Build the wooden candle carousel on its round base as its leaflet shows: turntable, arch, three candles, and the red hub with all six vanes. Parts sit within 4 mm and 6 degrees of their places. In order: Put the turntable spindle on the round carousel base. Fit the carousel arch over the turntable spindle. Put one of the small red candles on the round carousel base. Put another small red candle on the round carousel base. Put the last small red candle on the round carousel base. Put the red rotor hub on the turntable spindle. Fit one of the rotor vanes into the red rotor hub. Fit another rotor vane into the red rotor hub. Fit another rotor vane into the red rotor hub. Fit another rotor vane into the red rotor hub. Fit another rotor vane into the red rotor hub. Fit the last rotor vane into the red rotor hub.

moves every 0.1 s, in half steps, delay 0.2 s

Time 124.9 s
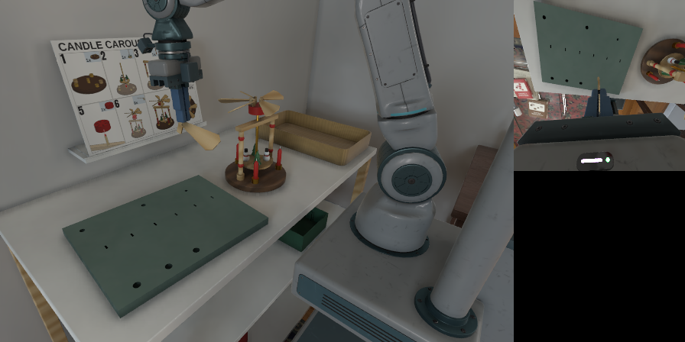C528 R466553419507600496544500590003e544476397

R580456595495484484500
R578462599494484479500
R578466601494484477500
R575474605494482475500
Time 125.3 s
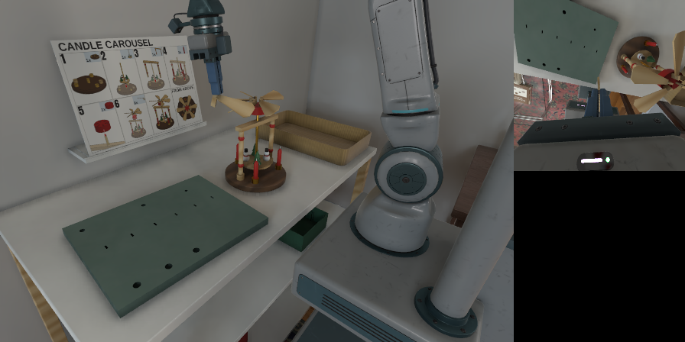C528 R483543439518598494532500595003e550475401

R575480609496484476500
R569492612498486478500
R563502612498488480500
R547520604499492486500
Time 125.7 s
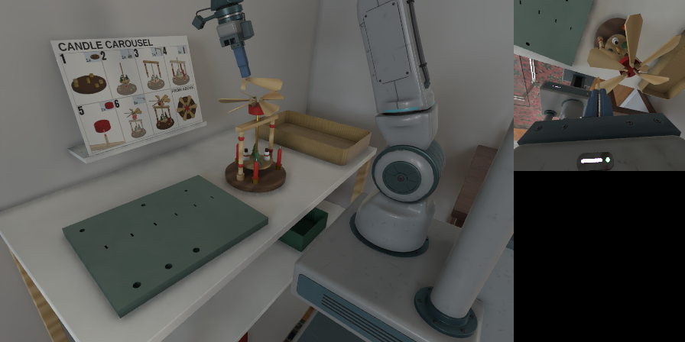C528 R499538462535594494520499598003e547478409

R532536589501496492500
R517544556500498496500
R506542523500498498500
R500526504
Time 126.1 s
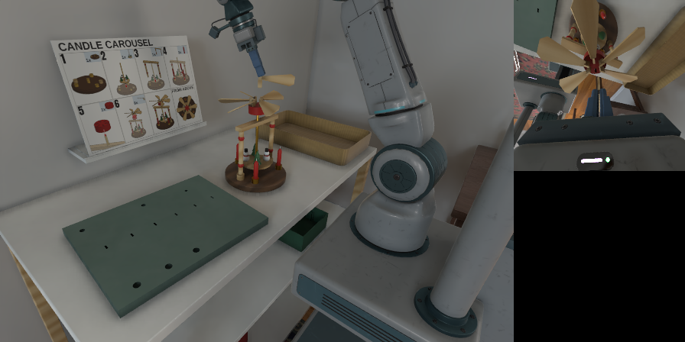C528 R507544481542591494516499599003e542483419

R500510500
hold
hold
hold
hold
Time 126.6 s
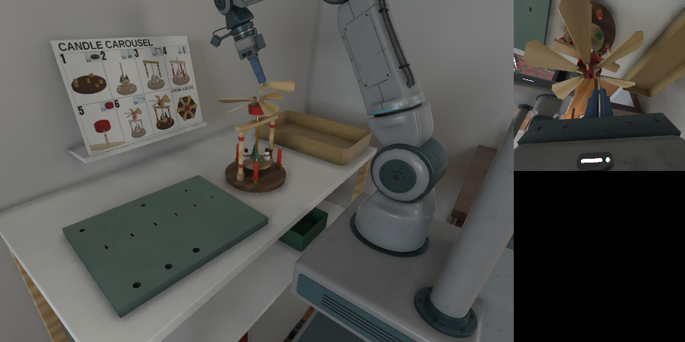C528 R507547481542591495516499599003e542484420

hold
R503504490500502496500
R508508481499502494500
R508514477499502494500
R510518481
R507522487500500498500
R505524492
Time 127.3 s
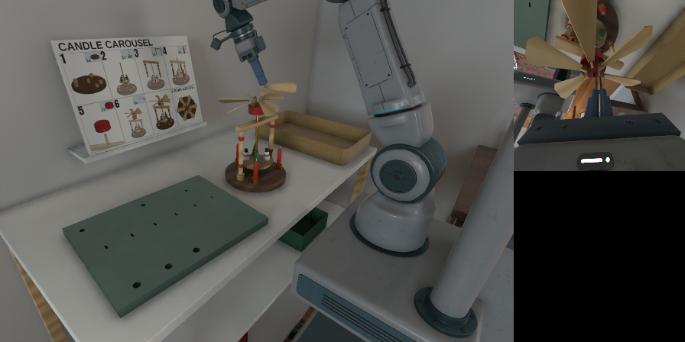C528 R508549478545589494517498599003e542483418

R500516496
hold
hold
hold
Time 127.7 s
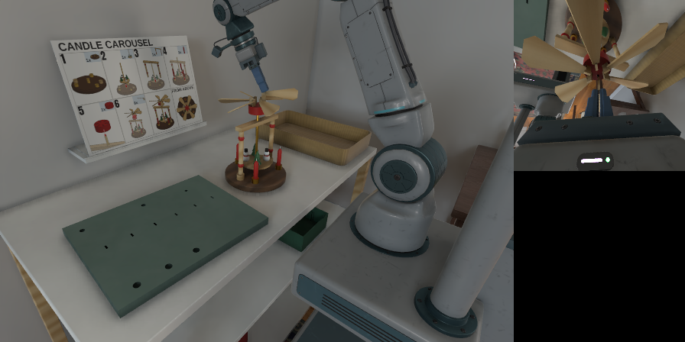C528 R509552476546589494517498599003e542482417

R502504500
R502508500
R502510500
R500512500
R500512500
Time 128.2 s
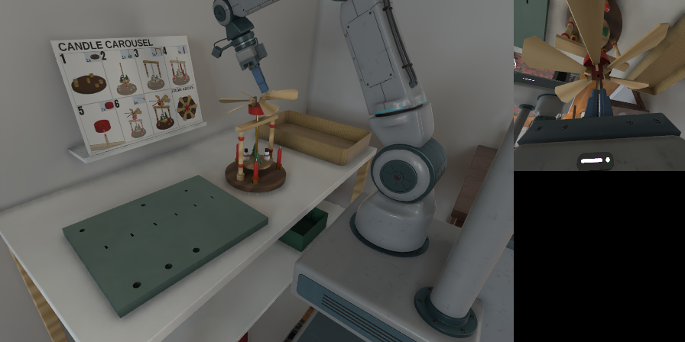C528 R509553476545589494517498599003e542482417

R500512500
R500512500
R502510500500500502500
R502510500499500506500
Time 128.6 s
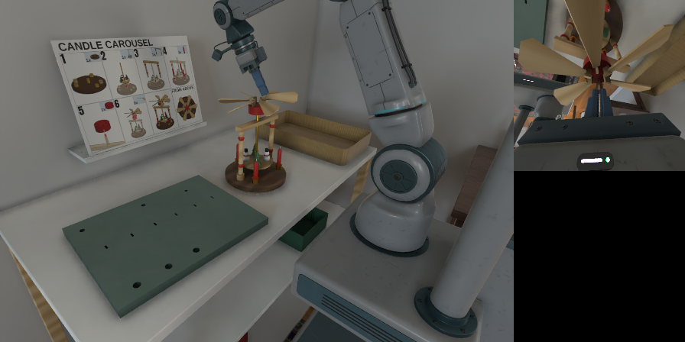C528 R509555476546589494517498599003e542483418

R502510498501500508500
R502510498501500508500
R502510498501500506500
R502508500501498506500
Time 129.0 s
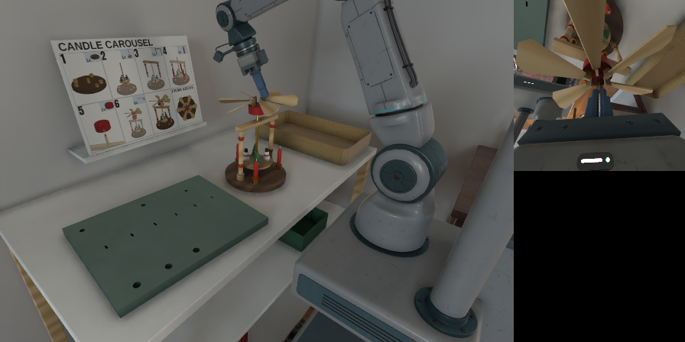C528 R509557476542591494517499599003e544482417

R502506500
hold
hold
hold
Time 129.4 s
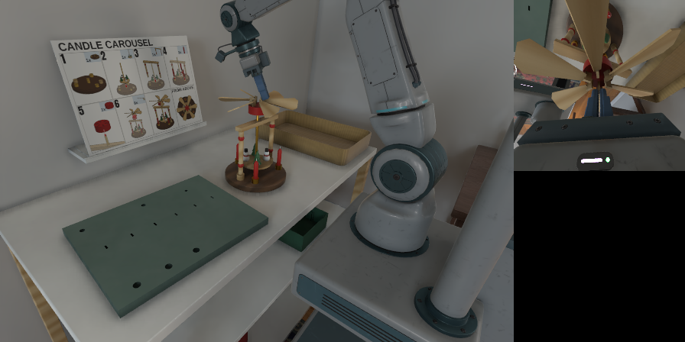C528 R510558476539592495516498599003e545481416

R500502500500500500510
R500502500500500500506
hold
hold
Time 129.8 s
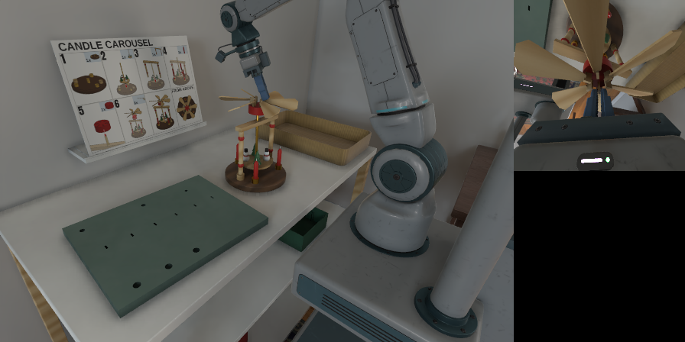C528 R510558476539592495516498599013e545481416

hold
hold
R500488500
R500470498500502500526
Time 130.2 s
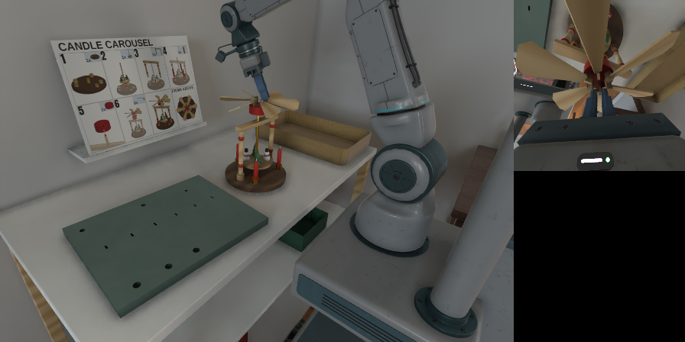C528 R510558476539592495516498599008e545481416

R500448498
R502434498500500500540
R509424491500500500538
R518420479500500500536
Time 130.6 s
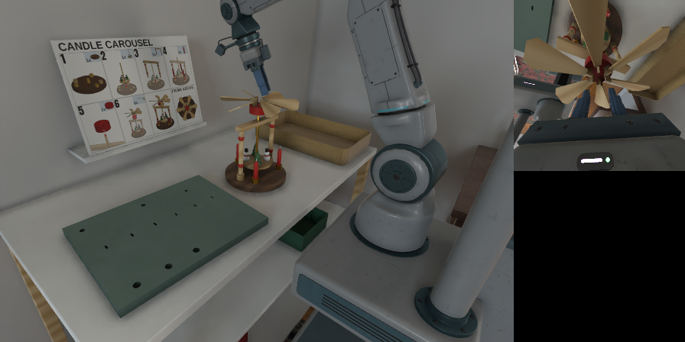C528 R510549476539592495517498599048e547480415

R527428468
R529442462500500500512
R525460468
R516474479
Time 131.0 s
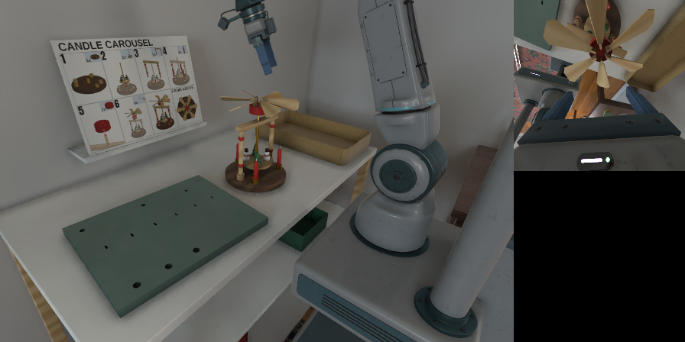C528 R514533471538592495517498599110e553476408

R507488491
hold
hold
hold
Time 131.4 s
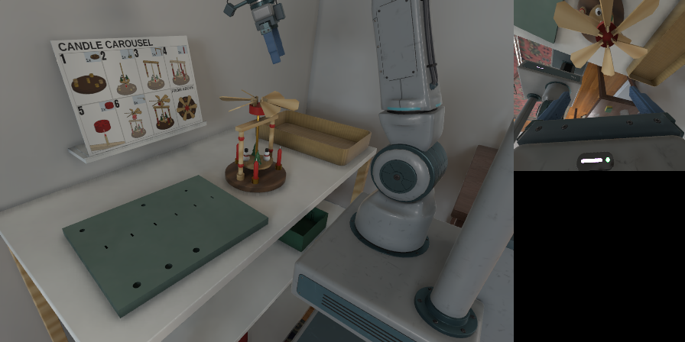C528 R517528467538592495517498599110e556474406

hold
hold
hold
hold
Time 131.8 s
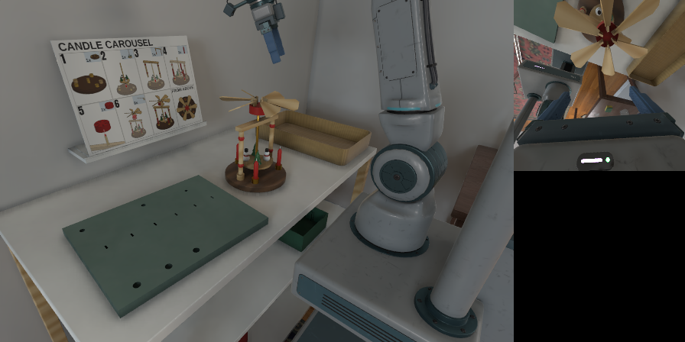C528 R517528467538592495517499599110e556475406

hold
hold
hold
hold
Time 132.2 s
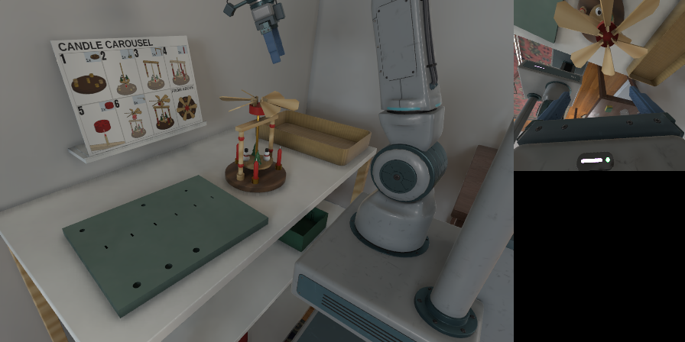C528 R517528467538592495517499599110e556475406

done
